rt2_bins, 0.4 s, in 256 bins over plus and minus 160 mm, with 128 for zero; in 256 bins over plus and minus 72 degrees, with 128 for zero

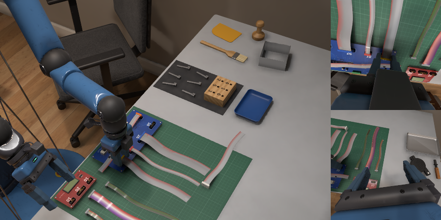R 533 -222 967, 71 -1 -71, 19 -96 20, 94. L 564 11 842, 1 0 -100, -9 -100 0, 29. Camera 1088 -629 1946, -33 59 -74, 89 45 -4

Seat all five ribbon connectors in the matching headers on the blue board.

0 128 128 128 128 128 128 0 128 128 124 128 128 128 255
